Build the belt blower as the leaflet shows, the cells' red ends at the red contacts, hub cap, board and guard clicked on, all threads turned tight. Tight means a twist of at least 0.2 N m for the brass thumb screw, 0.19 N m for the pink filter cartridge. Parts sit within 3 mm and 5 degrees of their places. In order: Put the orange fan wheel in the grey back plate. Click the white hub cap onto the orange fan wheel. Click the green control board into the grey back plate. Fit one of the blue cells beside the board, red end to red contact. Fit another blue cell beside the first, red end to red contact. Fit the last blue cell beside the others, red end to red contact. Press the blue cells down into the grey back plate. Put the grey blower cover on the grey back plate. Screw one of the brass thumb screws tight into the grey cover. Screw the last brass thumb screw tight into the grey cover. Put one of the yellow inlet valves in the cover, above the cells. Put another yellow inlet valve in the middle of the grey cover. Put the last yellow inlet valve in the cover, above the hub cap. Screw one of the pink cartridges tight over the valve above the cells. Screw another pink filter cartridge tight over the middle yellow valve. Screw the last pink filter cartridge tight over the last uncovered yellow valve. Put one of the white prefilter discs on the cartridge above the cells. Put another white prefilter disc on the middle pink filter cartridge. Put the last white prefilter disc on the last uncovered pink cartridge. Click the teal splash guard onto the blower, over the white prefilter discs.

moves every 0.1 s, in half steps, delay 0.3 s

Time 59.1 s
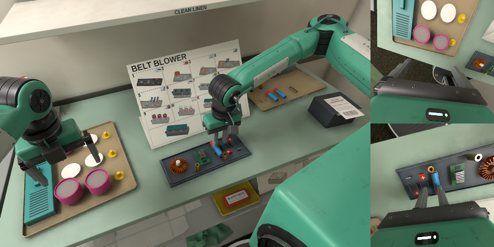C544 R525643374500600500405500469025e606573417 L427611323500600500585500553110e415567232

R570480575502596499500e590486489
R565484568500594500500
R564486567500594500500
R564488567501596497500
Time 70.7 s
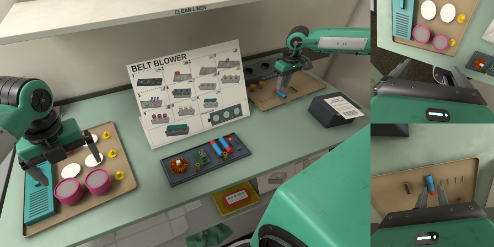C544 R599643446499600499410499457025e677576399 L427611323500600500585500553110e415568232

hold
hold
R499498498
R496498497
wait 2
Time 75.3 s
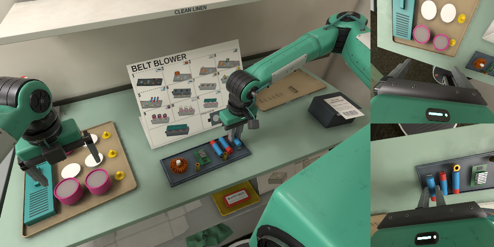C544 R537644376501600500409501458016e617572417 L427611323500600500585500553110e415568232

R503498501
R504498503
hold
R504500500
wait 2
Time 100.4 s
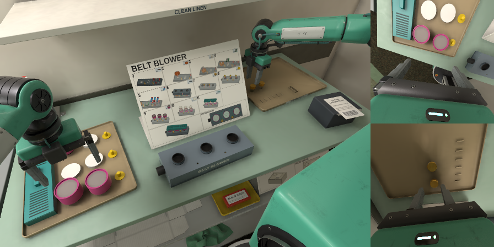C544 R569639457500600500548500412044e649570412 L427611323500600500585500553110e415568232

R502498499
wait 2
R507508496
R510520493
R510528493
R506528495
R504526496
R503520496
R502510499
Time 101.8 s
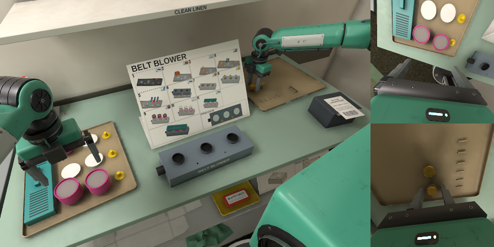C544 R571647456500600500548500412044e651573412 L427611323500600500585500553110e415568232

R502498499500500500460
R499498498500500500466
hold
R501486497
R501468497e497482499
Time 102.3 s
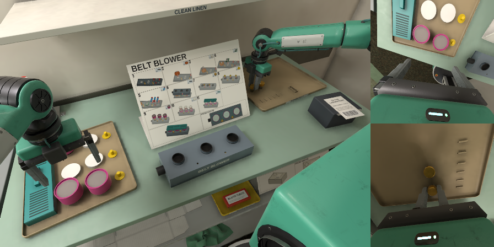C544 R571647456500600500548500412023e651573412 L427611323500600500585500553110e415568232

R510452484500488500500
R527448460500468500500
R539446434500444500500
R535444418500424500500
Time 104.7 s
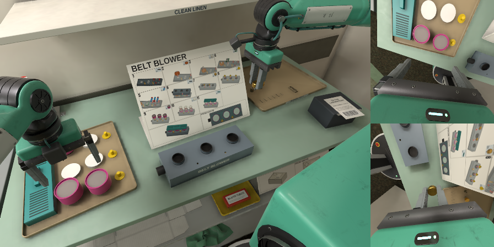C544 R552605397500600500452500588023e643556412 L427611323500600500585500553110e415568232

R470522443498406501500e447512510
R469522442498406501500
R467524443499406503500
R467526443499406503500
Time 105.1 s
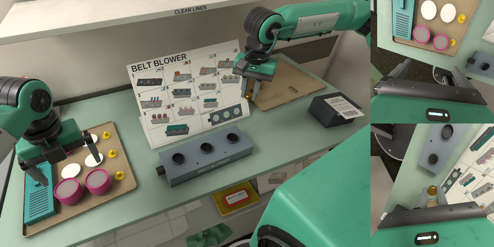C544 R544608385500600500407500537023e631559415 L427611323500600500585500553110e415568232

R464528440500404500500e431520505
R460528442500404500500e424516500
R456526442500404500500
R449526442499404503500
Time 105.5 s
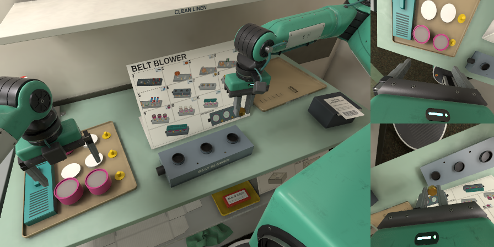C544 R538613375500600500403500478023e619563416 L427611323500600500585500553110e415568232

R441526444499406503500
R431524447498406501500
R423528453500406500500e403520474
R417538463501410502500
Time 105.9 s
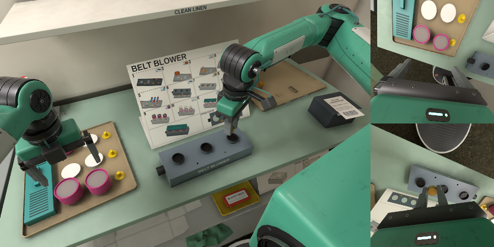C544 R527619361500600500447500415023e602567415 L427611323500600500585500553110e415568232

R429548473499424503500
R452554488499442503500
R477544498501464502500
R495520503
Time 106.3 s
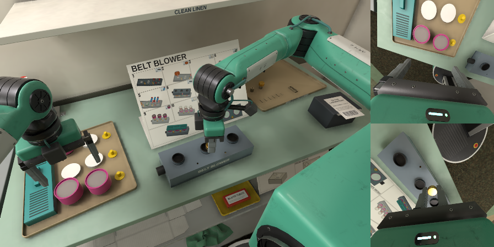C544 R511626351501600500511500401023e582572410 L427611323500600500585500553110e415568232

hold
hold
R502498499
hold
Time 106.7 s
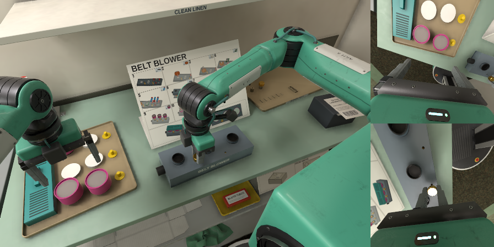C544 R504635350500600500539500408023e576578408 L427611323500600500585500553110e415568233

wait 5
R504498500
hold
hold
hold
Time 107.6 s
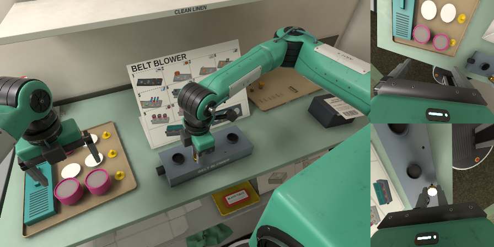C544 R504635350500600500539500408023e576578408 L427611323500600500585500553110e415568232

R503500501
R505504502
R506508504
R505508502
R504508500
R504510498
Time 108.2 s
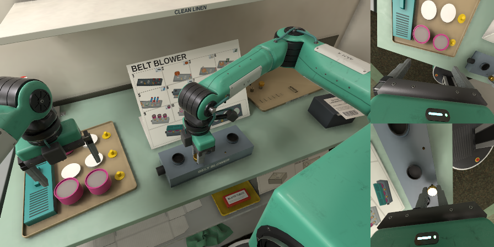C544 R504635350500600500539500408023e576578408 L427611323500600500585500553110e415568232

R502510499
R503512501
R502498499
hold
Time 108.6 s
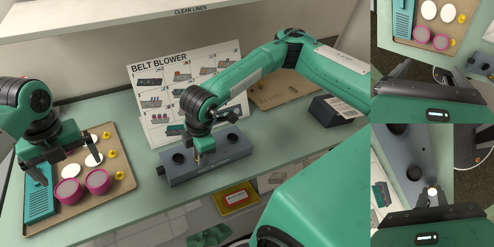C544 R505637350500600500539500408023e577579408 L427611323500600500585500553110e415568232

hold
hold
hold
hold
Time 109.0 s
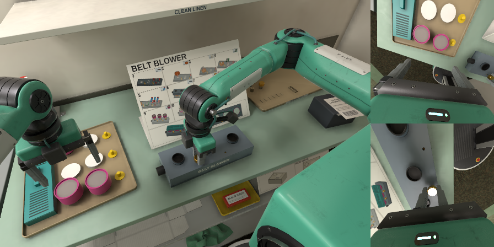C544 R505637350500600500539500408023e576579408 L427611323500600500585500553110e415568233

R503498501
R503492501
R504486500
R504488498
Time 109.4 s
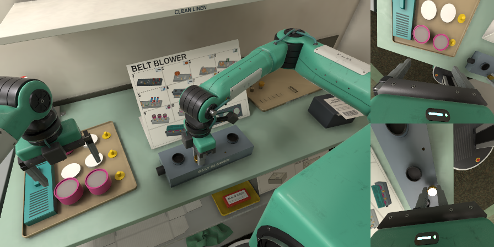C544 R505637350500600500539500408023e576579408 L427611323500600500585500553110e415568232

R502494499
hold
hold
hold
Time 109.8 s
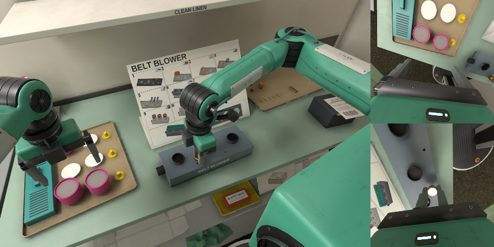C544 R505635350500600500539500408023e577578408 L427611323500600500585500553110e415568232

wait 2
R502500499
R501504497498498501500
R501508497
R502508499
R503508501
R502508499
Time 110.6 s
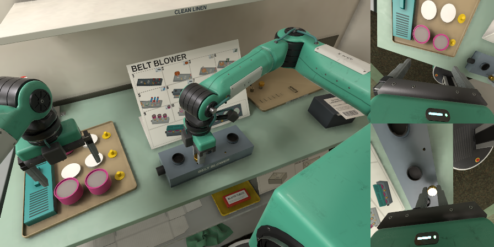C544 R505636351500600500539500408023e577579408 L427611323500600500585500553110e415568232

R504508498
R504508498
R504508500
R503510501
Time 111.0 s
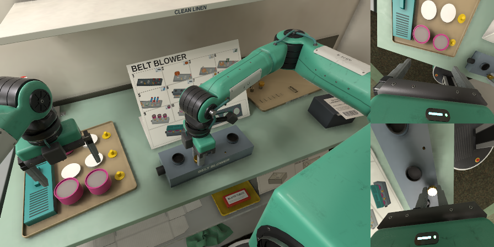C544 R505638350500600499540500408023e577580408 L427611323500600500585500553110e415568232

R503508501
hold
hold
R504500498500550500500
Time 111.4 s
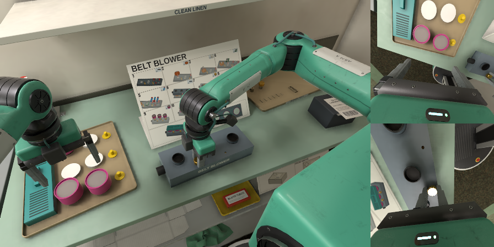C544 R505640350500600499540499408023e577581408 L427611323500600500585500553110e415568232

R504502498500598500500
R504502498500622500500
R504502498502622499500
R504502498501624497500
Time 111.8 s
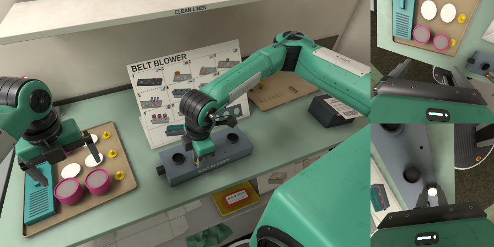C544 R505640350500600500537500407023e577582408 L427611323500600500585500553110e415568233

R502502499499622498500
R502502499499622498500
R502502499499624498500
R502502499499624498500
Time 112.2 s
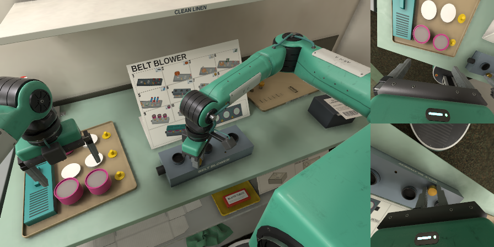C544 R504640350499600500444500417023e576582408 L427611323500600500585500553110e415568233

R502502499499624498500
R502502499501622497500
R502502499499620498500
R503502501499622498500
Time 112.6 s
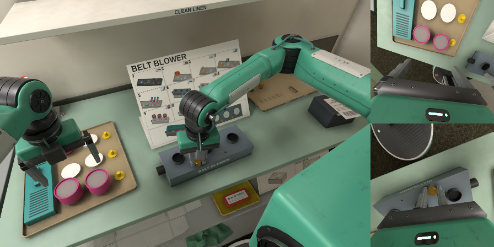C544 R504640350499600500401499490023e576584408 L427611323500600500585500553110e415568233

R503502501499622498500
R503502501499622498500
R503502501499624498500e500504500
R504502503499622498500
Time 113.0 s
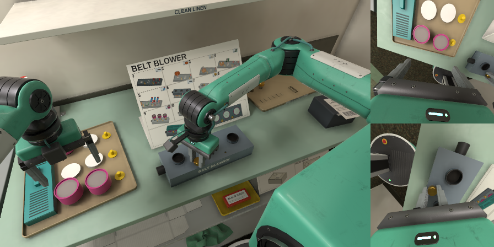C544 R504640350499600500429499570023e576585408 L427611323500600500585500553110e415568233

R504502503499624498500
R505502502499622498500
R505502502499622498500
R504502500499620498500
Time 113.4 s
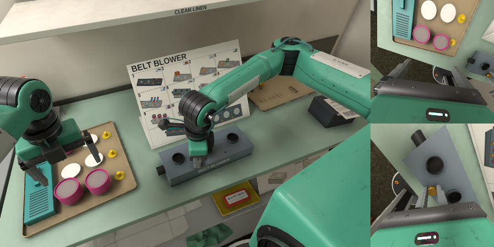C544 R503640350499600500498500600023e576585408 L427611323500600500585500553110e415568233

R504502500499622498500
R506502499499622498500
R506502499499622498500
R506502499499622498500
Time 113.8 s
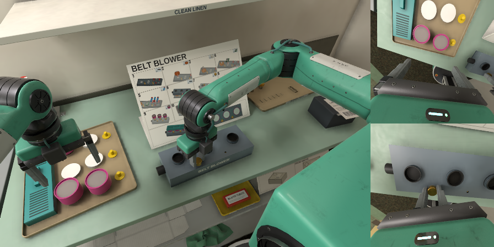C544 R504640351499600500583500556023e576587408 L427611323500600500585500553110e415568232

R506502499499616498500
R505502497499574498500
R504502498499528498500
hold
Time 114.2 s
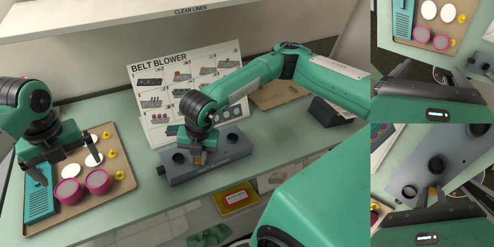C544 R504640351499600500596501472023e577589408 L427611323500600500585500553110e415568232

hold
R502498499500500500500
hold
hold
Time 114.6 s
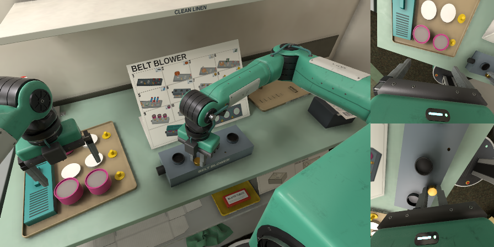C544 R504640351499600500582501442023e577590408 L427611323500600500585500553110e415568232

hold
R504500498500452500511
R504500498498406501500
R504500498500386500500
R502498499500386500500
R501498497500384500500
R501498497498384501500
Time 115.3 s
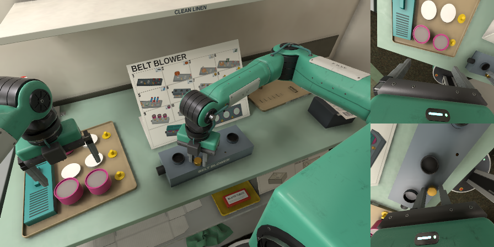C544 R504641350499600500596501471034e577590408 L427611323500600500585500553110e415568232

R502498499499386503500
R502498499501386502500
R504498498501384502500
R502498499500384500500
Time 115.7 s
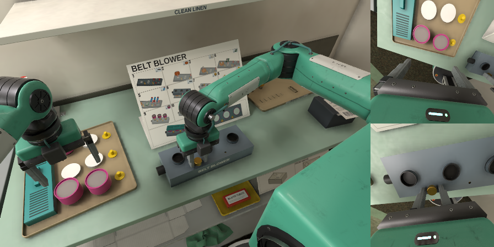C544 R504641350500600500586500552034e576588408 L427611323500600500585500553110e415568232

R502498499500384500500
R502498499499384503500
R504498498499384503500
R504498500500386500500
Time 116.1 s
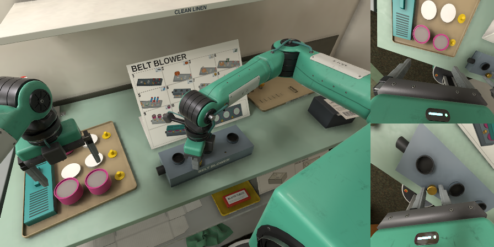C544 R504641350500600500520500598034e576587408 L427611323500600500585500553110e415568232

R502500499500386500500
R502500499500384500500
R502498499501386502500
R503496501499386503500
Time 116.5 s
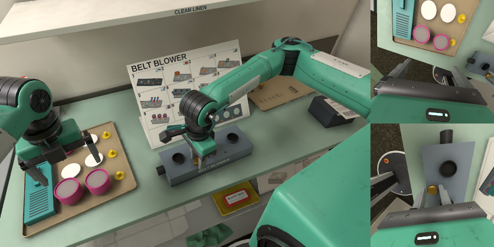C544 R504640350499600500449500586034e576585408 L427611323500600500585500553110e415568232

R503498501498386501500
R502498499500384500500
R502498499501384502500
R502498499501386502500
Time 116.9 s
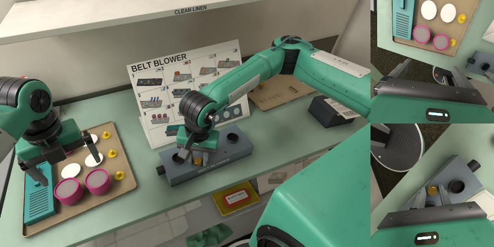C544 R504640350499600500401500510034e576584408 L427611323500600500585500553110e415568232

R504500498500386500500
R504498498500384500500
R502498499500384500500
R503498501500386500500
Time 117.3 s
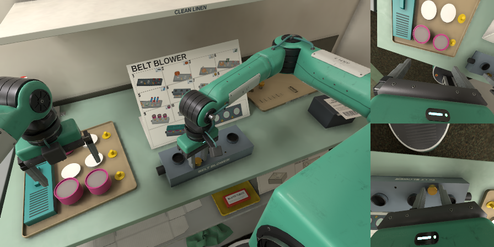C544 R504640350499600500419499441034e576583408 L427611323500600500585500553110e415568232

R504500498500386500500
R504500498498392501500
R502498499498430501500
R503498501501472502500
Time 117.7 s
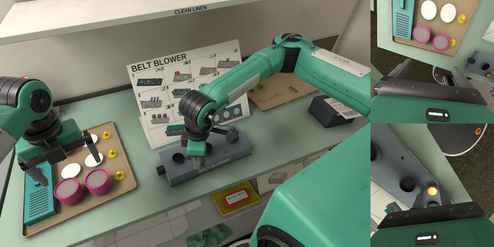C544 R504640350500600500500500400034e576583408 L427611323500600500585500553110e415568232

hold
hold
R502498499500548500466e497494499
R502498499499594498500
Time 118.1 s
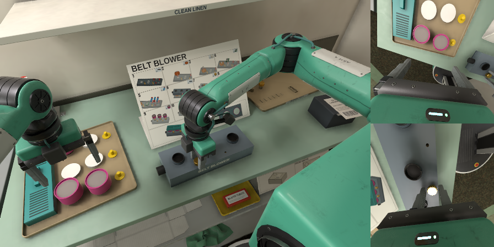C544 R504640350500600499549499413034e576582408 L427611323500600500585500553110e415568232

R502498499499614498500
R502498499500614500500
R502498499500616500500
R502498499500614500500
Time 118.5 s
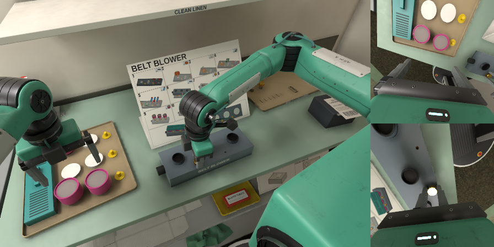C544 R504641350500600500519500402023e576582408 L427611323500600500585500553110e415569233

R502498499500616500500
R503498501500616500500
R503498501499616498500
R504498500499616498500
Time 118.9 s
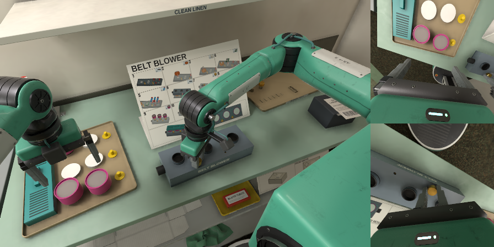C544 R504641350500600500449500414023e576582408 L427611323500600500585500553110e415568233

R504498500501614497500
R504498500501616497500
R504498498499616498500
R504498498499614498500
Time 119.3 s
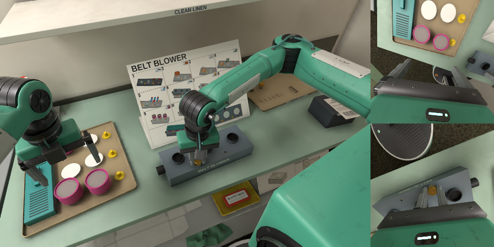C544 R504641350499600499402499480023e576583408 L427611323500600500585500553110e415568233

R504498498499614498500
R504498498499616498500
R504498498499616498500
R504498498499614498500
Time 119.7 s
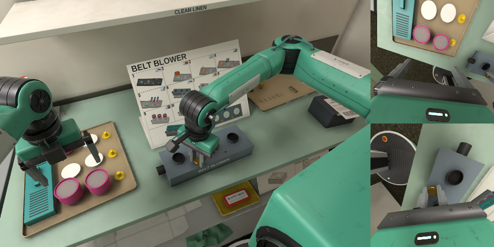C544 R504641350499600500426499567023e576584408 L427611323500600500585500553110e415568233

R504498498499616498500
R504498498499616498500
R504498498499616498500
R504498498499614498500
